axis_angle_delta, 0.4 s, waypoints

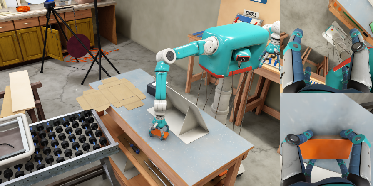R 219 -704 12, 0 1 -100, -99 17 0, 80, tips 0 -49 123, 49 0 122, 0 44 123, -46 0 123. L 350 -52 416, 0 0 -100, 0 -100 0, 126, tips 0 73 123, 73 0 123, 0 -73 123, -73 0 123. Base. Camera 1237 -1319 1067, -76 36 -54, 43 90 0

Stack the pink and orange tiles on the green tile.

right position: 0.1 0.1 -0.1; rotation: 0.84 -0.55 0.05 0.3; gripper: 5.8; thumb: 0.0 2.7 -0.5; index: -3.8 0.0 -0.9; middle: 0.0 -3.6 -1.1; ring: 3.7 0.0 -1.1
left position: 0.0 0.0 0.0
base: 0.0 0.0 0.0
